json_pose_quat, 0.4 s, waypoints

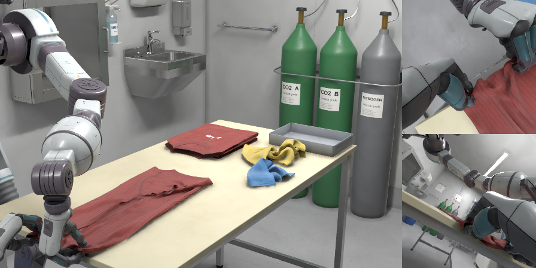R 559 -226 12, 0 87 -50, -1 50 87, 2, tips 21 46 154, 30 67 155, 5 68 155. L 724 -226 13, 0 71 -71, 1 71 71, 8, tips 21 -32 154, 30 -61 154, 6 -61 154. Base. Camera 1805 -1142 764, -56 77 -29, 81 59 0
{"right": {"position": [0.559, -0.226, 0.012], "rotation": [0.001, -0.004, 0.866, 0.499], "gripper": 0.002, "thumb": [0.021, 0.046, 0.154], "index": [0.030, 0.067, 0.155], "middle": [0.005, 0.068, 0.155]}, "left": {"position": [0.724, -0.226, 0.013], "rotation": [0.001, -0.005, -0.924, -0.382], "gripper": 0.008, "thumb": [0.021, -0.032, 0.154], "index": [0.030, -0.061, 0.154], "middle": [0.006, -0.061, 0.154]}, "base": [0.000, 0.000, 0.000]}

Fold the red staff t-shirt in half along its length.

{"right": {"position": [0.559, -0.225, 0.010], "rotation": [0.001, -0.004, 0.867, 0.499], "gripper": 0.000, "thumb": [0.023, 0.062, 0.148], "index": [0.029, 0.056, 0.151], "middle": [0.006, 0.061, 0.152]}, "left": {"position": [0.724, -0.227, 0.014], "rotation": [0.000, -0.005, -0.923, -0.385], "gripper": 0.000, "thumb": [0.021, -0.045, 0.153], "middle": [0.006, -0.060, 0.154]}}
